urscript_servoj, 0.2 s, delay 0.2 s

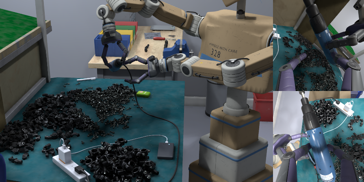R joints 121 17 -130 37 -74 65 162, 545 -252 333, 11 47 -88, 72 -65 -26, 40, tips 0 -26 146, 0 30 146. L joints 77 -9 -91 79 2 -45 -145, 515 -217 300, 72 -67 -18, -38 -60 70, 70, tips 0 44 146, 0 -43 146. Torso joints 476. Camera 1567 1194 877, -58 -74 -36, -79 62 -1
servoj([2.1095, 0.2920, -2.2633, 0.6420, -1.2858, 1.1353, 2.8335]) # right
rq_move(175) # right
set_thumb([0.000, -0.026, 0.146]) # right
set_index([0.000, 0.030, 0.146]) # right
servoj([1.3433, -0.1514, -1.5903, 1.3721, 0.0353, -0.7927, -2.5338]) # left
rq_move(114) # left
set_thumb([0.000, 0.044, 0.146]) # left
set_index([0.000, -0.043, 0.146]) # left
set_torso([0.476])

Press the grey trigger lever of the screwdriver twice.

servoj([2.1127, 0.2925, -2.2635, 0.6431, -1.2889, 1.1376, 2.8358]) # right
rq_move(205) # right
set_thumb([0.000, 0.002, 0.135]) # right
set_index([0.000, -0.016, 0.122]) # right
servoj([1.3460, -0.1873, -1.5870, 1.2639, 0.0277, -0.7214, -2.5273]) # left
set_thumb([0.000, 0.043, 0.146]) # left
